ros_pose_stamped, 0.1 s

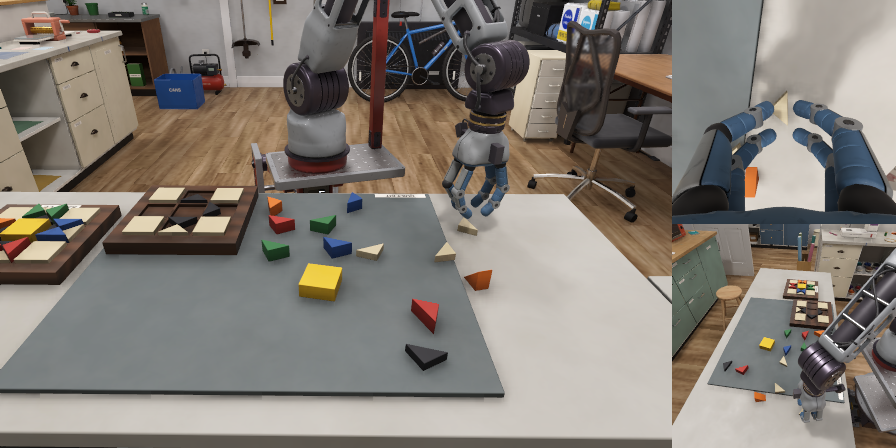R 757 196 54, 0 -1 -100, 0 100 -1, 20, tips 18 -18 147, 18 18 147, -18 18 147, -18 -18 147. Camera 1404 -242 443, -83 22 -50, 26 97 0
pose: {position: {x: 0.7574, y: 0.1963, z: 0.0538}, orientation: {x: -0.001, y: 1.000, z: -0.003, w: 0.002}}
gripper: {position: 0.0205}
thumb: {thumb_x: 0.0184, thumb_y: -0.0182, thumb_z: 0.1466}
index: {index_x: 0.0184, index_y: 0.0183, index_z: 0.1466}
middle: {middle_x: -0.0184, middle_y: 0.0180, middle_z: 0.1467}
ring: {ring_x: -0.0184, ring_y: -0.0176, ring_z: 0.1465}

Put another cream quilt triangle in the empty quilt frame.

pose: {position: {x: 0.7574, y: 0.1964, z: 0.0493}, orientation: {x: -0.003, y: 1.000, z: -0.001, w: 0.002}}
gripper: {position: 0.0201}
thumb: {thumb_x: 0.0184, thumb_y: -0.0183, thumb_z: 0.1466}
index: {index_x: 0.0184, index_y: 0.0184, index_z: 0.1466}
middle: {middle_x: -0.0184, middle_y: 0.0187, middle_z: 0.1467}
ring: {ring_x: -0.0184, ring_y: -0.0171, ring_z: 0.1465}
